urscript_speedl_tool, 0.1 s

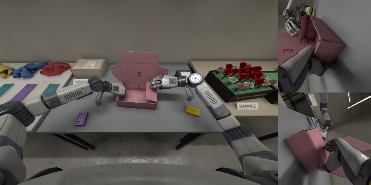R 117 462 436, -53 74 41, -85 -48 -24, 60, tips 15 9 124, 21 84 125, 4 85 125, -13 85 122, -28 87 110. L -127 543 448, 4 86 51, -99 -2 11, 3, tips 16 -33 123, 21 -51 124, 6 -51 125, -12 -52 120, -27 -51 109. Base. Head 0 50. Camera 563, 0 76 65, 100 0 0

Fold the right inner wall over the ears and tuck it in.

speedl(in_tool([0.037, -0.007, 0.056, 0.69, -0.05, -0.07]), a=5) # right
rq_move(94) # right
set_thumb([0.000, 0.000, 0.000]) # right
set_index([0.000, 0.000, 0.000]) # right
set_middle([0.000, 0.000, 0.000]) # right
set_ring([0.000, 0.000, 0.000]) # right
set_little([0.000, 0.000, 0.000]) # right
speedl(in_tool([0.000, 0.000, 0.000, 0.00, 0.00, 0.00]), a=5) # left
rq_move(255) # left
set_thumb([0.000, 0.000, 0.000]) # left
set_index([0.000, 0.000, 0.000]) # left
set_middle([0.000, 0.000, 0.000]) # left
set_ring([0.000, 0.000, 0.000]) # left
set_little([0.000, 0.000, 0.000]) # left
set_base([0.000, 0.000, 0.00])
set_head([0.00, 0.00])
